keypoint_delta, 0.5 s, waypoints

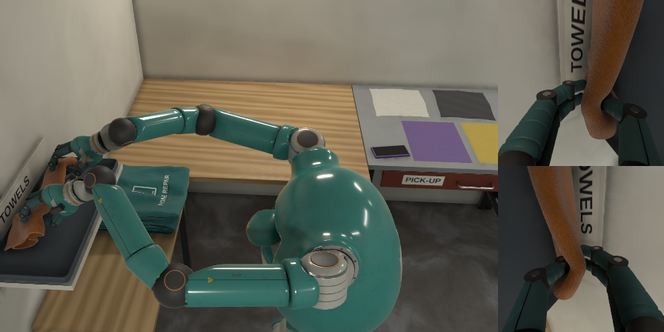R -525 856 1050, -85 52 4, -52 -86 2, 2, tips 0 -14 147, 12 5 148, -12 5 147. L -541 857 859, -86 51 4, 51 86 -2, 2, tips 0 20 144, 12 1 145, -12 2 146. Base. Camera 2074, 0 63 78, 100 0 0

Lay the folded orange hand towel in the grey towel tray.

R505501500522525499522536499t500529484i500478488m500479489 L504501500521526498521536498t500480491i500516491m500517489 B500500500
